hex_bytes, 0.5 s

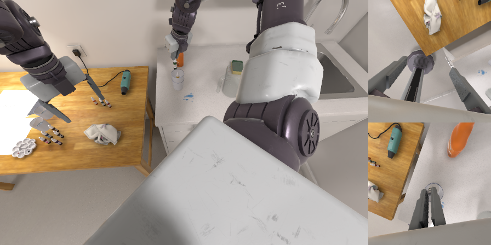R -47 451 620, -22 94 26, 78 0 63, 8. L -309 365 271, 0 100 0, 66 0 75, 104. Camera 626, 0 86 51, 100 0 0

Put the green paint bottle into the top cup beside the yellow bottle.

76B80B9B67DD7FF7F5FF07FB8047FD800800801000
